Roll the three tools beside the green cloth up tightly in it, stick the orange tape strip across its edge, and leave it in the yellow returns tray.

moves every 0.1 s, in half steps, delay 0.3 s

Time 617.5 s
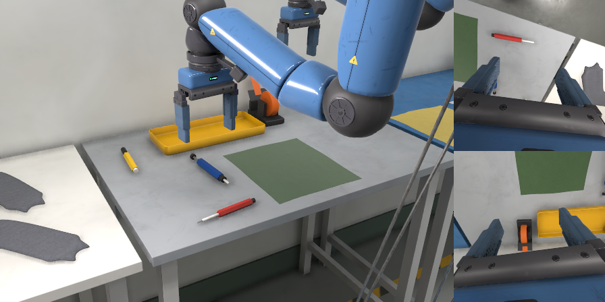C526 R548581557500600500418500443094e604539502 L492593457500600500418500443094e549558406

hold
B502501499
B506502498
B512504496
B518506495
B523508493
B527509491
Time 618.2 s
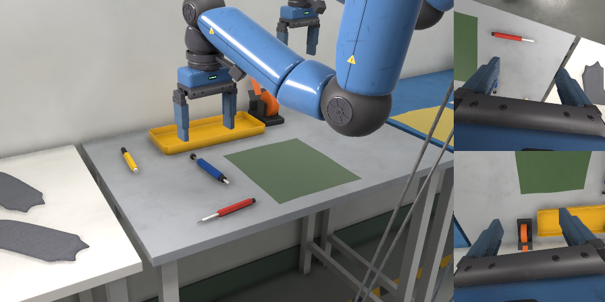C526 R548580558500600500418500443094e603539503 L492592459500600500418500443094e548558407

B530510490
B532510490
B532510490
B531510489
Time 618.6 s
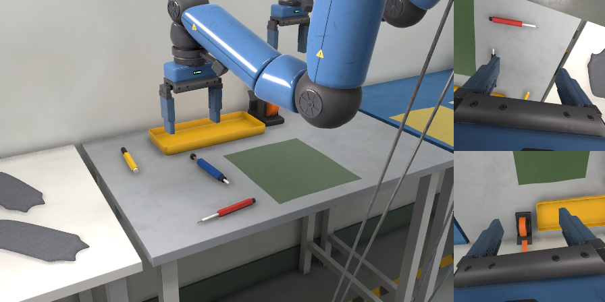C526 R542581567500600500416500445094e597539509 L483593469500600500416500445094e540558414

B530510490
B528509491
B524508492
B519507494
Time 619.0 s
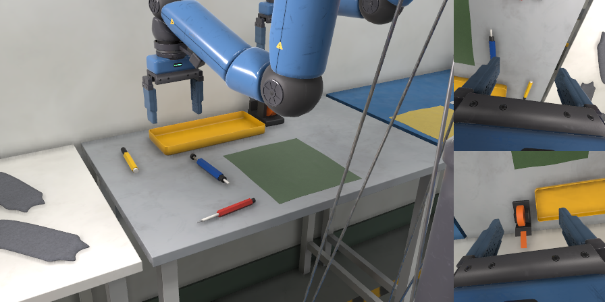C526 R535581578500600500415500448094e588539518 L473593482500600500415500448094e528558426

B514505496
B508503497
hold
hold
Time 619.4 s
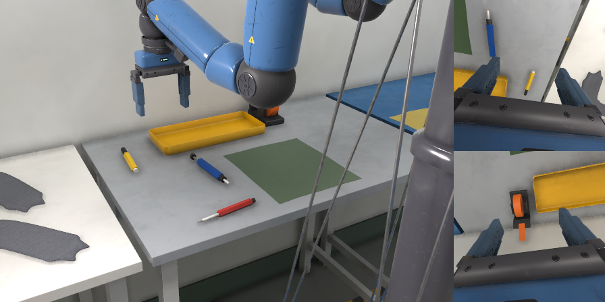C526 R530581586500600500414500450094e581539526 L466593492500600500414500450094e519558435

hold
hold
hold
hold
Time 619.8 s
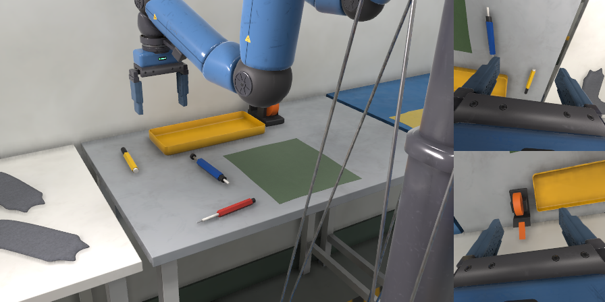C526 R530581587500600500413500450094e580539527 L466593492500600500413500450094e517558436

hold
R500512500e500512500 L500512500e500512500
R502528498e500530500 L502528498e500530500
R502542498e500542500 L502542498e500542500
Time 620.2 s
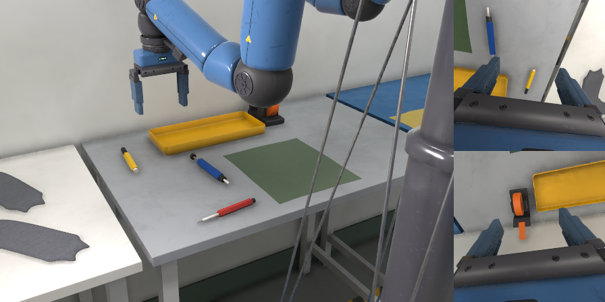C526 R530581587500600500413500450094e580539527 L465593492500600500413500450094e517558436

R500548500e502544500 L500548500e502544498
R500550502e502542498 L500550502e502542498
R500544500e500540500 L500544500e502540500
R500538500e500540500 L500538500e500540500
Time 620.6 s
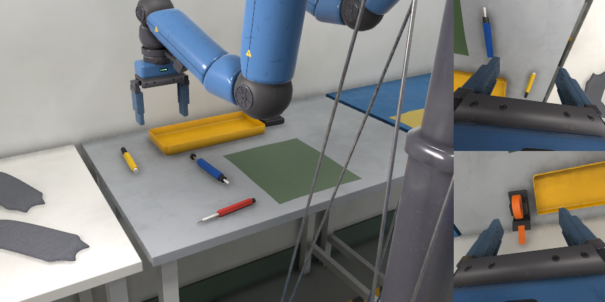C526 R530588587500600500413500450094e580544527 L466600492500600500413500450094e517563436

R500528500e498538502 L500528498e498540502
R500512500e498526502 L500512500e496528502
hold
hold
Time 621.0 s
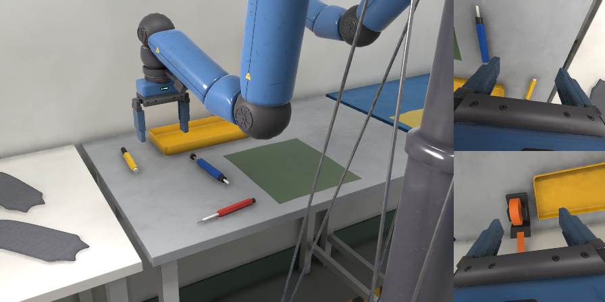C526 R530598587500600500413500450094e580554527 L465610492500600500413500450094e518573436

hold
hold
R518508484500488500460 L521512512502498502466
R540516465502476500460 L543524526
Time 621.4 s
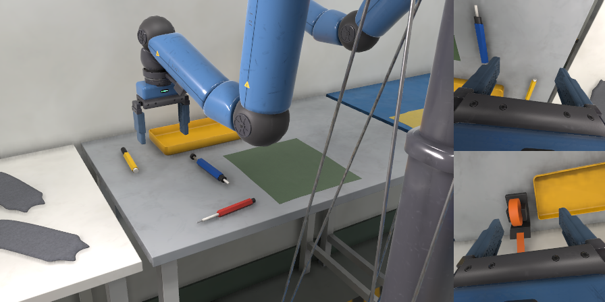C526 R530599587500600500413500450094e580557527 L465610493500600500413500450094e517576436

R561524449502464502460 L564536537500496500500
R576530437504456504460 L582544547498494498500
R583536431504452502460 L588546551500494498500
R583536429502450500461 L584544549502494500500
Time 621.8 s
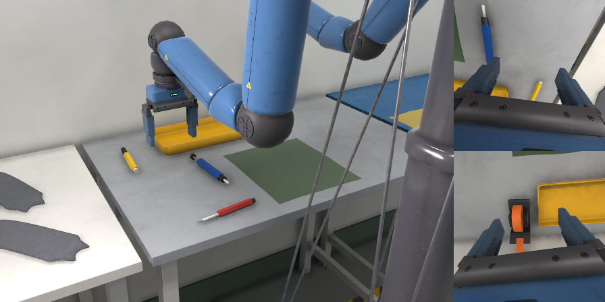C526 R535601582500600501420500440084e584561523 L471614497499600501414500449094e519576435

R583536429500448498500 L567536539502494500500
R583536429498448496500 L545526527
R583536427498450496500 L524514516
R585534426498450496500
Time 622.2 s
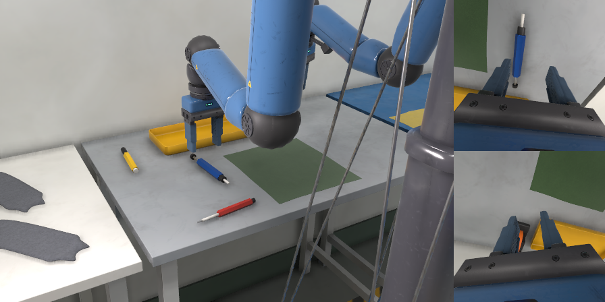C526 R554609567498600503448501415030e599572506 L490624507499600500416499445060e521576434

R585534426498448496500
R583536429498448498500
R583536429500450498500
R583534429500450498500
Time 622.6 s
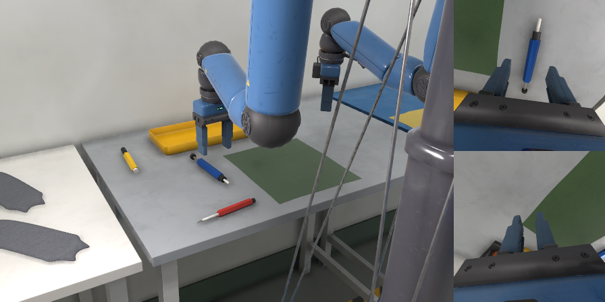C526 R575617549499600501490501401024e617576483 L494627510500600500417500444060e521576435

R581534431500450498500
R575532435500452500500
R561524449500462500500
R542518463500474498500
